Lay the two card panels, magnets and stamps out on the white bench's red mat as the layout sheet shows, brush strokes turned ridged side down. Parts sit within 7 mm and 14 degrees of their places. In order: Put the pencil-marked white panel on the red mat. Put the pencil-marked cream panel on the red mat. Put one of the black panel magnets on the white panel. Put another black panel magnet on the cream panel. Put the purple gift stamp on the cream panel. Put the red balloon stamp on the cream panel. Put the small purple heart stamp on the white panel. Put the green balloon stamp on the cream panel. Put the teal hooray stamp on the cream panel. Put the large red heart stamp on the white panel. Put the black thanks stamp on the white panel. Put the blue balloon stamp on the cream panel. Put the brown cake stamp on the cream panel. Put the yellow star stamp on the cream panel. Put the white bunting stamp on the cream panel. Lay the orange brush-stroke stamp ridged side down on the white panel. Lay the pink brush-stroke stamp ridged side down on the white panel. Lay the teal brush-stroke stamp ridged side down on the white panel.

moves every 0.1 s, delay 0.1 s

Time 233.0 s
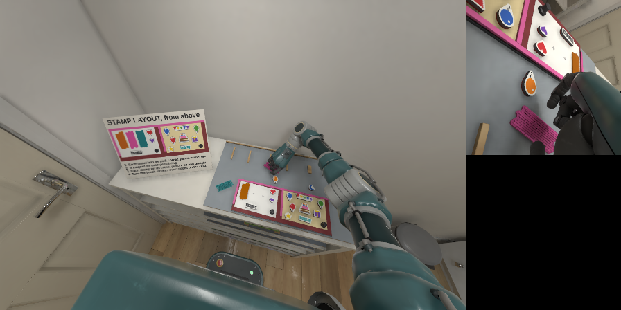C554 R553665351477596518443501418028t516517607i516577607m506543574r490540566l479539560e577596287 E514554

R497506498500499499500
R496512498500498499500
R496514498500498500500
R498510498
R499506498
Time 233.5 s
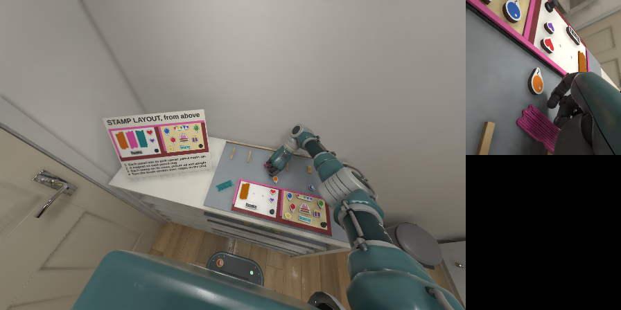C554 R552670351476596517445501417028t516517607i516577607m506543574r490540566l479539560e573596289 E514554

R499504498
hold
hold
hold
R499500499
R499501499
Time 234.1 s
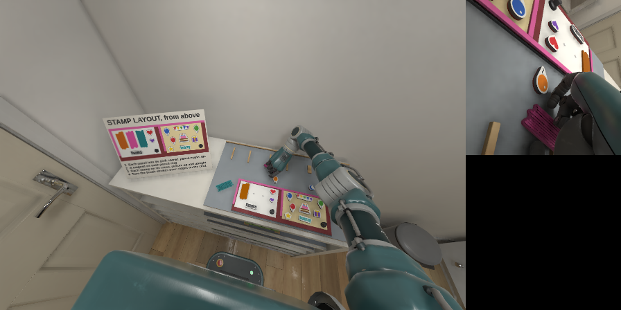C554 R552672351476596517445501417028t516517607i516577607m506543574r490540566l479539560e572596289 E514554

hold
Ri499500501
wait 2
Rt500506500i500495501
Rt501511500i501490501
Rt501511500i501488501
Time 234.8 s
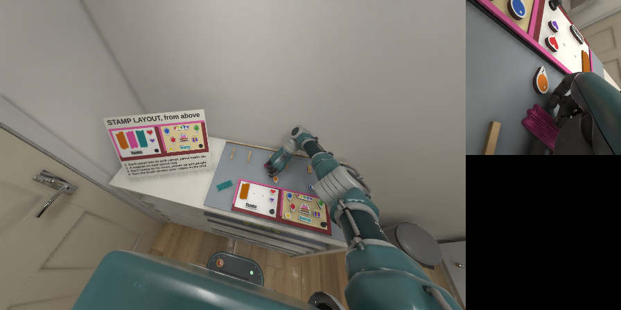C554 R552672351476596517445501416021t516522607i517573607m506543574r490540566l479539560e572596290 E514554

Rt500499499i500499500m500500499r500500499l500500499
R500500499t500499498i500500499m500500497r500500497l500500497
Rl501500497
Rt500503499i500498499m500500497r500500497
Ri500497500m500500497r500500497l501501498
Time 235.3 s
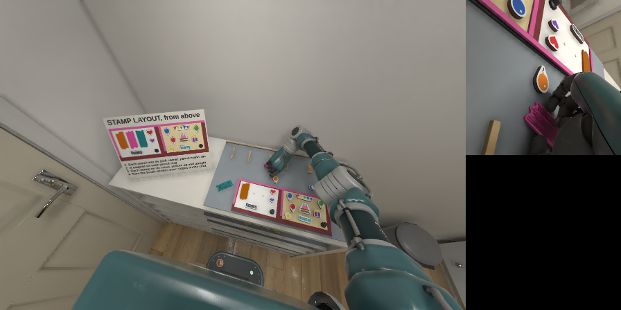C554 R552672351477596517445501417017t516524605i517570606m506543571r490540563l479539557e572596290 E514554

R499498498t500503500m500500497r500500497l500500498
R498496498i500497500m500500497r500500497l500500498
R498493498t501503500m500500497r500500497l500500498
R498491499t501502500i500498500m500501498r500501498
R499489499l500501499
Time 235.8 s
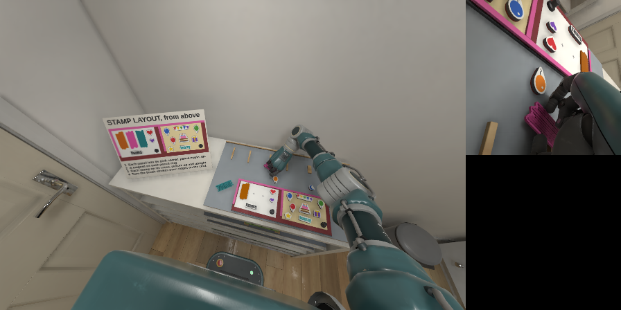C554 R552670351477596517445501417017t517525606i517569607m506544567r490540559l479540554e574596288 E514554

R499486498m500500501r500501501l500501500e509495500
R499488498l500500501
R499493498
hold
R498499499
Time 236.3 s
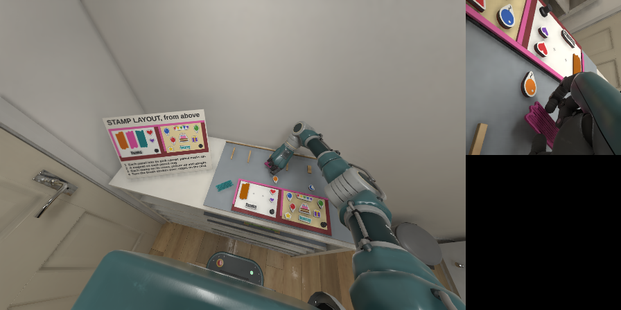C554 R552666350477596517445501417017t517525606i517569608m506544567r490541560l478540554e577595287 E514554

hold
R497494494500503500500
R494486484500508500500
R491482473500513500500
R488485464500519500500
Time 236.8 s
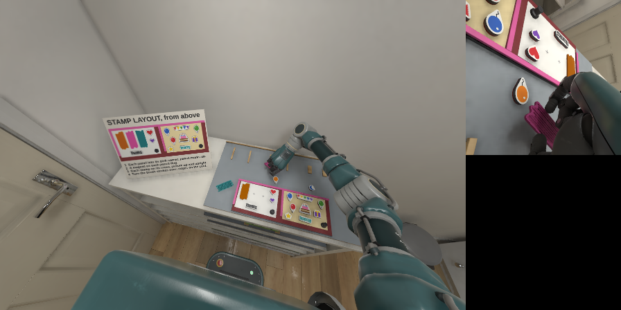C554 R550661345479596520437502423017t517525606i517569608m506544567r490541560l478540554e587598278 E514554

R485489458500522500500t500503500i501497499e540511449
R482493451500526501500t500503499i501496498
R480495444500530501500t500504499m500500499r499501499l500501499
R478498439500533501500m500501498r499501498
R478501439500534501500l500501498
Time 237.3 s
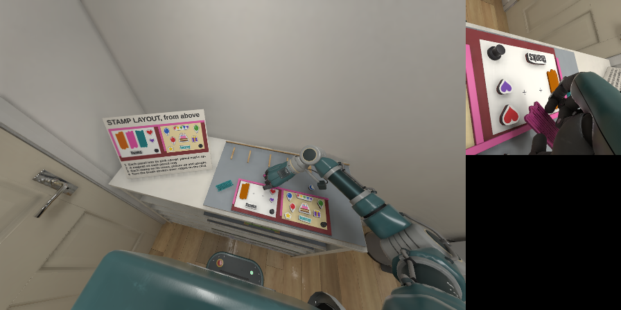C554 R541658320490595528407502462016t517525606i517569607m506544566r490542559l478541554e606602247 E514554

R478505440500533501500
R478508443500531501500i500496499m500500499r500500499
R481513452500526501500
R485518464500519501500
R491519479500511501500
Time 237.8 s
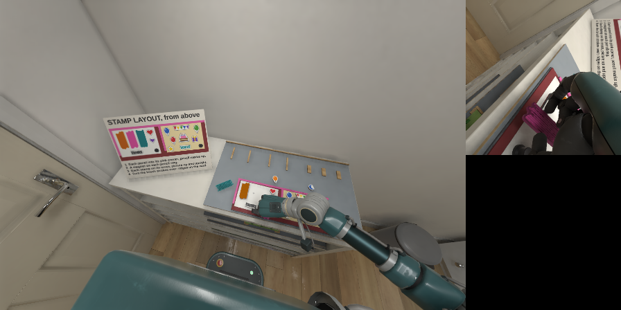C554 R532664294504595530401500512016t517526606i517569607m506545565r490542558l478541552e611602222 E514554

R496517492
R499513499500501500500t499501499i500498499
R499509500m500500502r500500501l501499501
Rr500500502l501499502
R499501499t500501500m500499502
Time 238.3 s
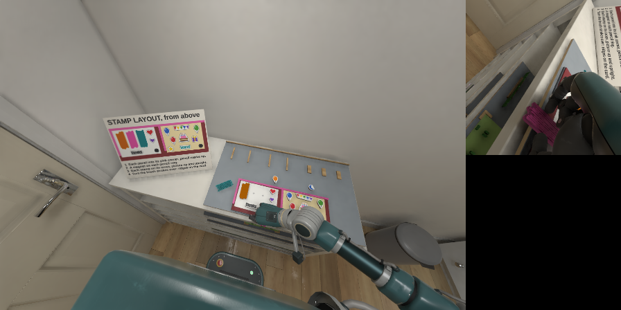C554 R531670292504595530401499516016t517526606i517569607m506544566r490542559l479540553e609604219 E514554

hold
hold
Rm500500501
Rt500501500i500499500
Rt500500499i500501500m500500499
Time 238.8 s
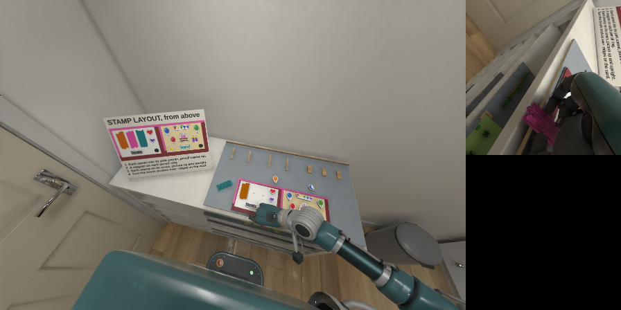C554 R531670292504595530401499516016t517526606i517569608m506544568r490542560l479540554e609604220 E514554

Rt500499500m500500499
Rt500498500i500502500
Rt500497500i500503500
Rt499495500i499505500m500500501r500500501l500500501
Rt499495501m500500504r500499503l500500502
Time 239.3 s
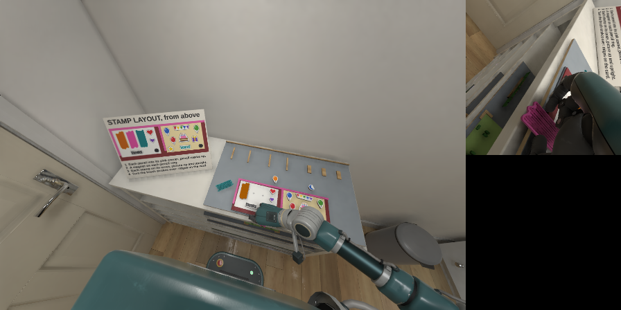C554 R531670292504595530401499516021t516522606i517573608m506544567r490542560l479540554e609604220 E514554

Rm500500505r500498503l500500503
Rm500500505r500498503l500500502
Rr500499503l500500502
Rm500500502e503495504
Re507490509
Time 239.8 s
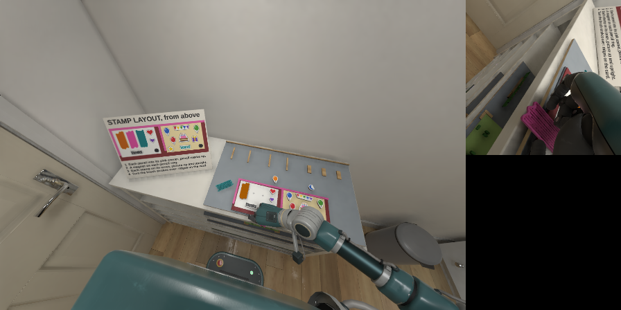C554 R531670292504595530401499516025t516519607i516575608m506543573r490540565l478540558e609604220 E514554

Rr500501501e509487512
Rl501499501e509487513
Rr500500501e508487512
R499497499
R498493500
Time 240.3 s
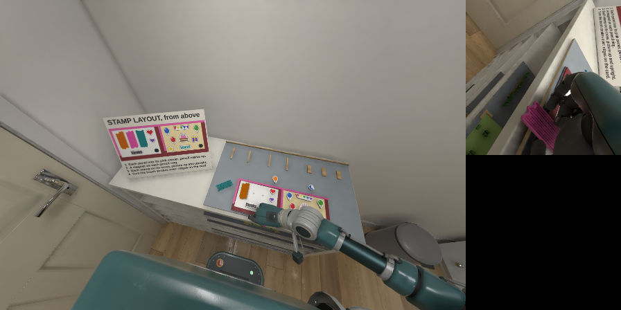C554 R531670292504595530401500515025t516519607i516575608m506543574r490540566l479539559e613598226 E514554

R498489499
R499487499500502500500
R499491499499508502500
R499497498498515505500
R499500497499524509500
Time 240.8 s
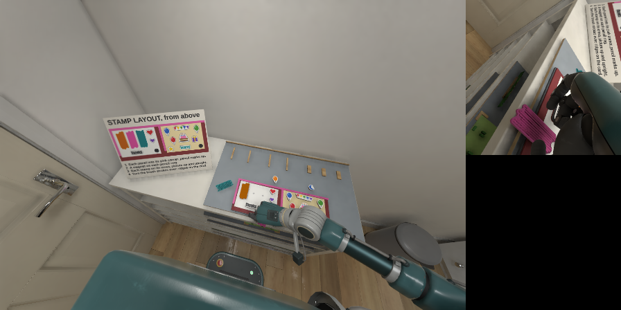C554 R531665292504596528405495530025t516519607i516575608m506543574r490540566l479539559e613598223 E514554

R498500496500532512500
R498500495501536513500e483517455
R498501495502537513500e479517454
R498500496504537513500e471519451
R497500496506537512500e454525441
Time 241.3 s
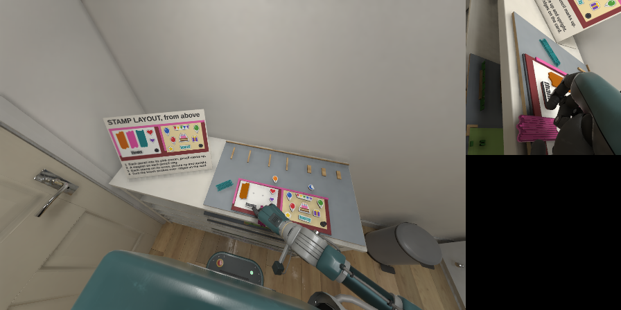C554 R531665290498595530446474580025t516519607i516575608m506543574r490540566l479539559e604606201 E514554

R497500496508537511500e431530429
R497501495510537510500e407527425
R499503494511536508500e395517433
R499503494511534506500e394507449
R499504495509529503500e408500468
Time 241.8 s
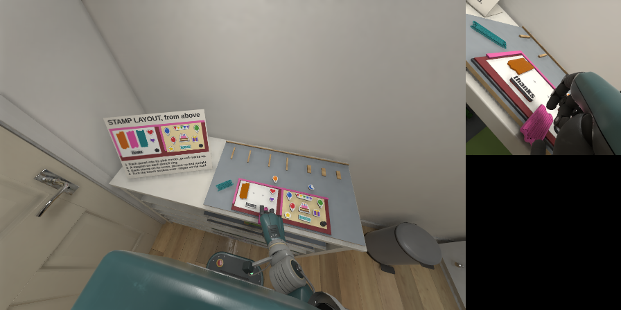C554 R531665289504589545502455589025t516519607i516575608m506543574r490540566l479539559e560617170 E514554

R498505497507523502500e431497484
R498504499505515501500e460498494
Re483500499
hold
hold
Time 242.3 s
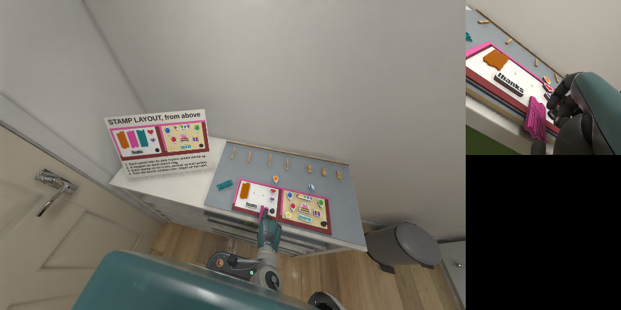C554 R531666288513586549523449583025t516519607i516575608m506543574r490540566l479539559e541616166 E514554

hold
hold
R499501502
R499501503
hold
hold
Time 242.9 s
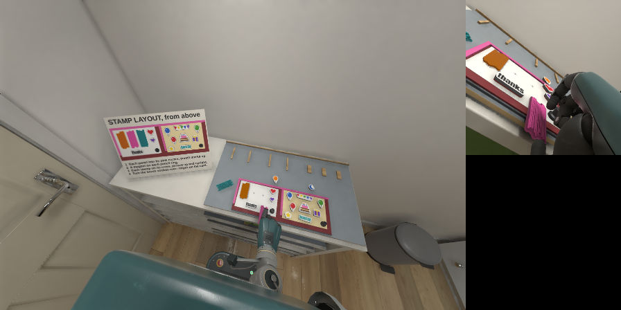C554 R531666289513586549523449583025t516519607i516575608m506543574r490540566l479539559e541616167 E514554

R500502501500501500500
R501508501500505500500e497503504
R501514503500509500500e497508509
R502511513500507500500e505514517
R504504522e512517521
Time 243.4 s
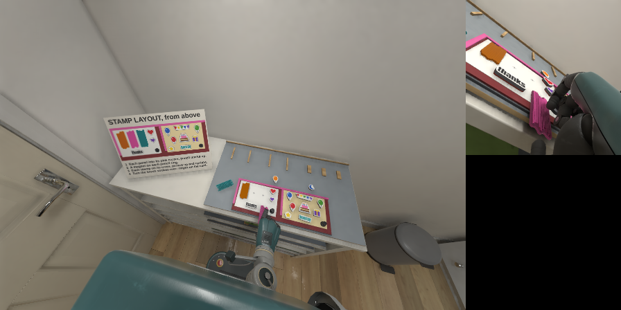C554 R532670291517586548530449580025t516519607i516575608m506543574r490540566l479539559e541620171 E514554

R503500517e511511516
R501500507e505504506
Re502501501
hold
R499499500t501502500i500497500
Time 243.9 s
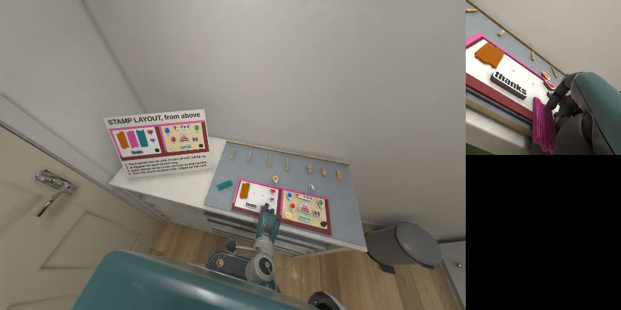C554 R533670295517586548531449580025t516519607i516575608m506543574r490540566l479539559e543623174 E514554

R499496498t502508500i501492500
R498491496t502511499i502488500
R498487497i501488500
R499483499t500505500i501490500
R500482502t500505500i500495500
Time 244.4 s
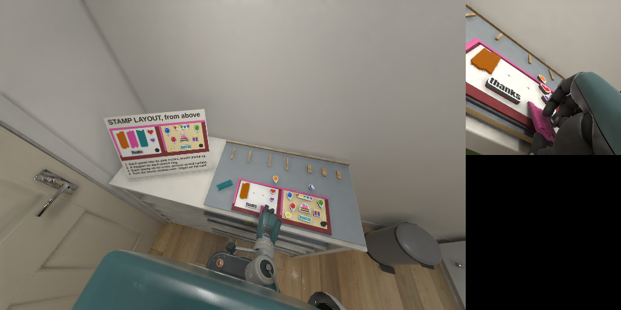C554 R533665294517586548531449580007t518530606i518561608m506543574r490540566l479539559e543621172 E514554

R501482504t500505500i500497500
R503483507t500501500
R503485508t500498499i501496499m500500499r500500499l500500499
R503489507t500501500i500499500m500500501r500501500l500500501
R502492506t500501500i500499500m500500501
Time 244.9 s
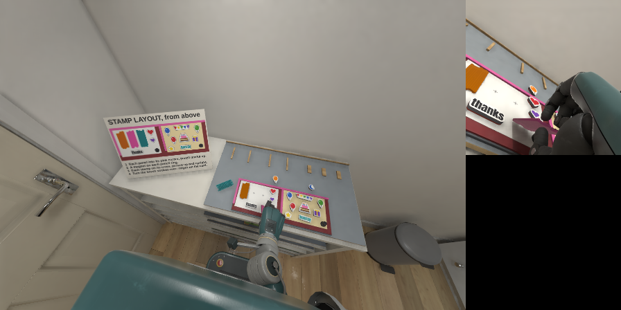C554 R535656297517586548531449581002t517533606i519557608m506543574r490540566l479539559e545622173 E514554

R501495505t500504499i500498499m500500499r500500499l500500499
Rt500503500i500501500m499500500r500499500l501500500
R500499501t500501499i500499499
Rt500501501i500502501m500500501r500500501l500500501
hold
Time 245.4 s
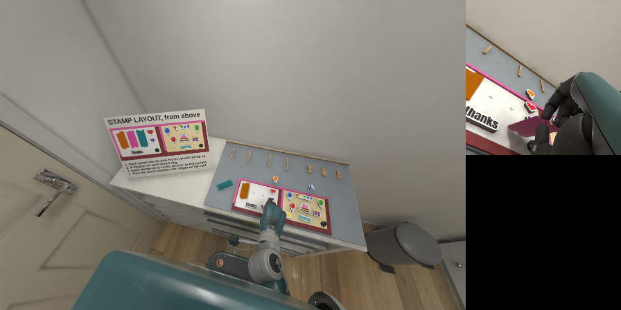C554 R535655298517586548531449580000t517536606i519556607m506543574r490540566l479539560e545623174 E514554

hold
hold
hold
R499501500
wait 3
Rt500505500i500495500
hold
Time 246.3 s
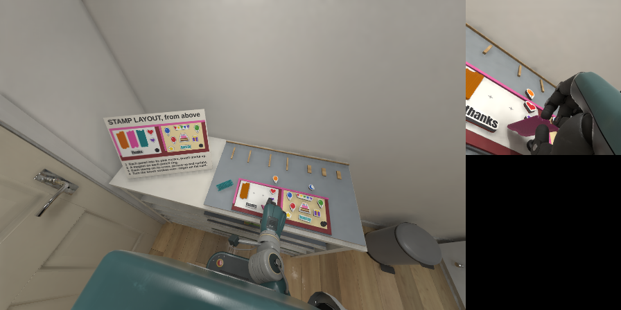C554 R535655297517586548531449580000t518537607i519557608m506543574r490540567l479539560e545623174 E514554

Ri501495500
Rt500501498i500498498r500500499
Rt501504496i501495496m500500498r500500497l500500498
Rt501507495i501493495m500500497l501500497
R499498501m500500497r500500497
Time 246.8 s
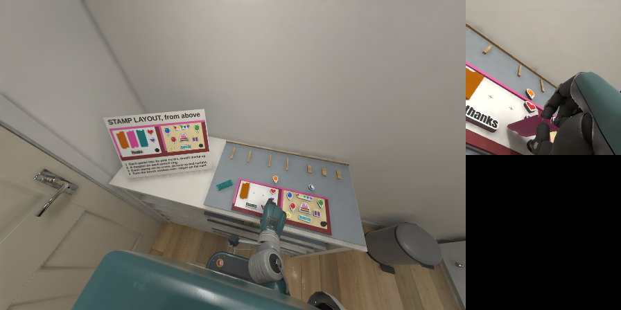C554 R535655297517586548531449580000t518539606i519554608m506543572r490540564l479539558e545623174 E514554

R499494501t501508496m500500497r500500497l501501497
R499491504498500501500m500500497r500500497
R497490509493500503500m500500497r500500497l500500498
R495491515486499505500m500500497r500500497l500500498
R491493521480497507500e508526550
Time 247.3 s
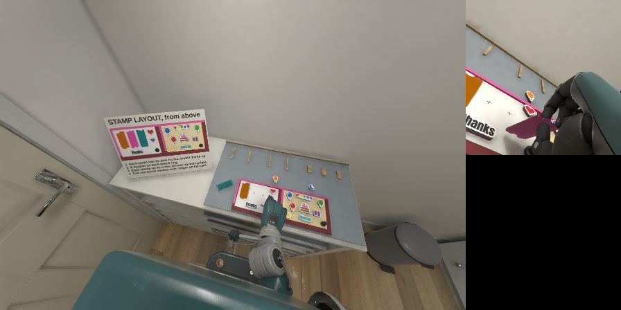C554 R534652300514591539532458585000t517539606i519555608m507543568r490540560l479540554e546627181 E514554

R488495525475495509500m500500497r500501497l500501498e517530571
R487497527473495509500e524526587
R488499527472495509500e523517591
R488501526473496508500m500501498r500501499l500501498e517507587
R489502522476497507500e513499573
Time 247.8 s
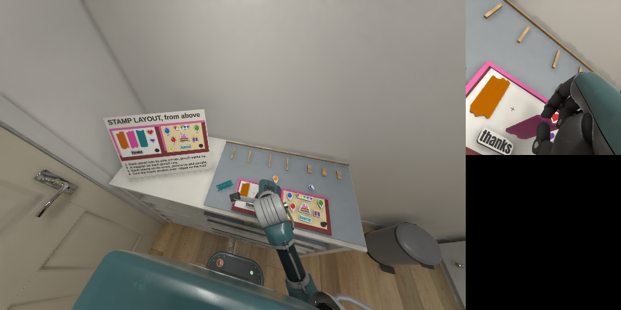C554 R527651312496599491526510596000t517539606i519555608m507544564r490541557l478541551e556637221 E514554

R492504517481497505500e511495554
R495503510488498504500m500501499r499501499e508495532
Re504497513
hold
hold
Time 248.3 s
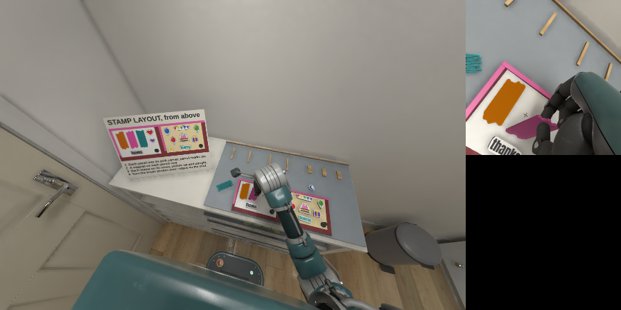C554 R525652315492597476523525594000t517539606i519555608m507545563r490542556l478542551e559636237 E514554

hold
hold
R498504499500500498500
R498508499499499497500
R498508499
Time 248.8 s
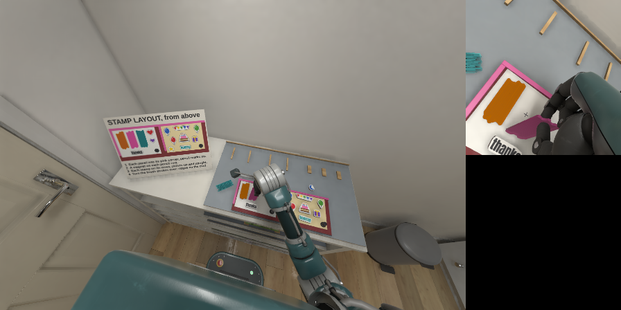C554 R525654315494597476523525594000t517539606i519555608m507545563r490542556l478542551e559636237 E514554

R499504499
hold
R499501499
hold
hold
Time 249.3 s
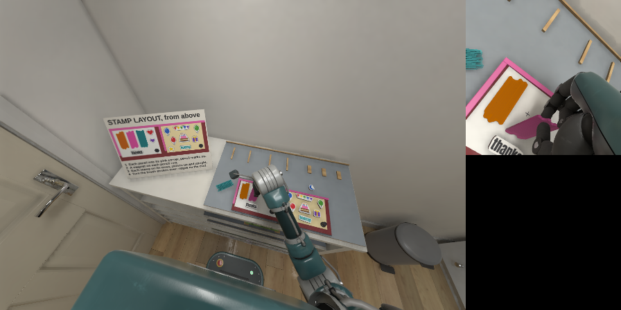C554 R525655315494597475523525594000t517539606i519555608m507545563r490542556l478542551e559636236 E514554

Rt501505498i501494497r500501500
Rt500502499i500498499
Rt500499500i500501500r500499500
Rt500498500r500499500
Rt500498500i500502500
Rt500497500i499503500
Rt500494500i499506500m500499502r500500501l500499501
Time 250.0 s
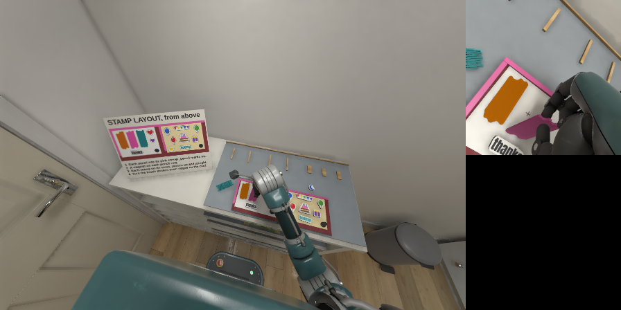C554 R525655315494597475523525594000t517536606i518558608m507545563r490542556l478542551e559636236 E514554

Rt500489501i499511500m500499505r500498503
Rt499486501i498515499m500500506r500499506l500499504
Rt498486502i498515500m500500506r500499504l501499503
Rt499490501m500500506r500500503l501499506
Rt500494500m500499505r500500502
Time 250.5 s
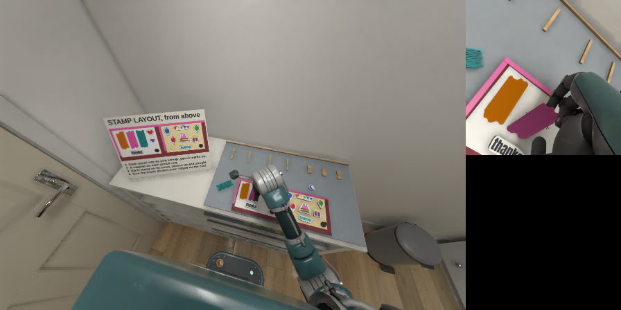C554 R525655315494597475523525594026t516519608i516576608m507544571r490540562l478540555e559636236 E514554

Rt500498499r500500502l500499504
Rt500499499r500500502l500500502
R498500500r500500502
R497503503499498500500r500500502e504498506
R496506507497496501500r500500502e508496512
R498509510496496501500e512495515
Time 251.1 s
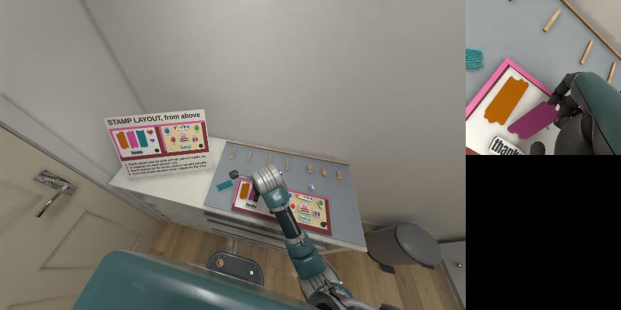C554 R525656316495596474521526594029t516516607i516577608m507544574r490540565l478539559e561635239 E514554

R499511509496496501500e509496512
R501512507497496501500
R501511505497496501500
R500506503
hold
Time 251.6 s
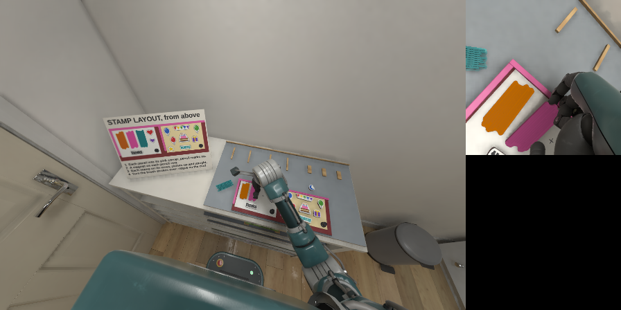C554 R525662320495594467514533593029t516516607i516577608m507544574r490540566l478539559e563633243 E514554

R499500500
hold
hold
Rt499497503i499503503
Rt499492510i499509511
